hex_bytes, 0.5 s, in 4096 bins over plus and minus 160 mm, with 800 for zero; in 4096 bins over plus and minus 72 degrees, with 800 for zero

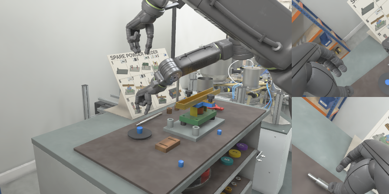R -14 333 914, -10 99 -7, -78 -4 63, 12, tips 12 22 104, 13 56 105, 5 37 62, -8 34 55, -18 32 49. L -12 76 746, 0 100 0, 75 0 -66, 25, tips 13 -21 105, 20 -58 105, 5 -58 105, -8 -34 56, -18 -33 50. Base. Camera 397, 0 29 96, 100 0 0

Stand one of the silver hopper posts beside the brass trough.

7F67EF97880684D7F3D748028127FE8008008008008008008008008007FD7FA810800800800800800800B05800800800800800800800800800800800800800800800800800800
